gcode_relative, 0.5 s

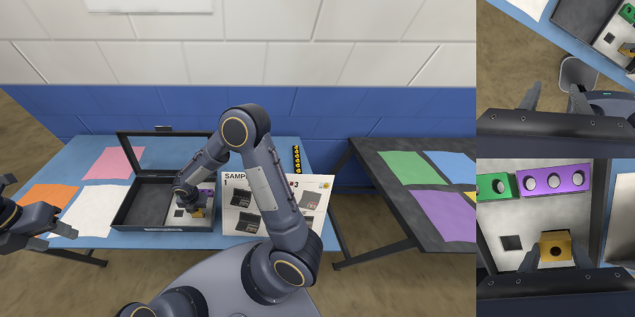R 383 16 67, 0 0 -100, -42 -91 0, 51. L 316 323 332, 0 0 -100, 1 -100 0, 50. Base. Head -24 49. Camera 44 -31 748, 60 -27 -75, -41 -91 0

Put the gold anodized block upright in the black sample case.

T1 G91 G1 X0.5 Y-0.3 Z-2.1 A0.0 B0.0 C0.0 S40.8
